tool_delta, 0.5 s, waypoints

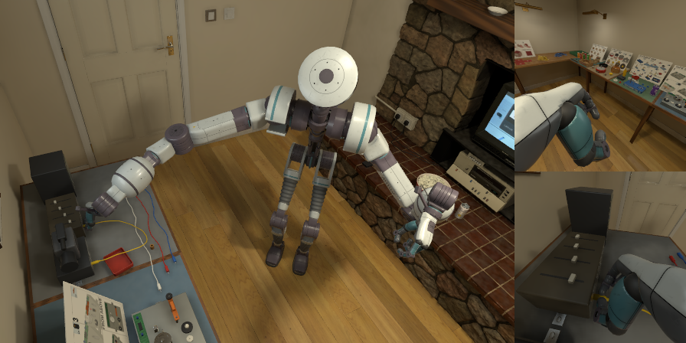R -694 1403 1083, -35 90 -26, -36 13 93, 0, tips 23 43 133, 27 69 137, 9 55 79. L 601 1101 814, -58 82 1, 2 0 100, 14, tips 24 -34 133, 26 -83 135, 8 -54 93. Base. Camera 2218, 5 68 73, 100 -7 0

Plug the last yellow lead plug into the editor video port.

R508499503500500500500t504520489i505478485m500501499 L500500501500500500499t500500500i500500500m500500500 B500500500
